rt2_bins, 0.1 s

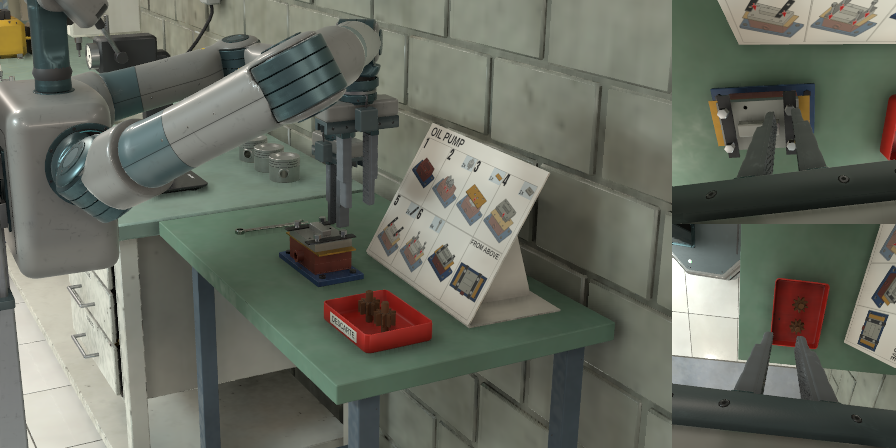R 480 -302 243, 0 0 -100, 100 0 0, 30. L 573 -21 112, -1 0 -100, 13 -99 -1, 21. Camera -249 -1834 756, 39 87 -31, 91 -41 0

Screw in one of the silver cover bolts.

0 128 128 128 128 128 128 196 129 126 124 128 127 142 213
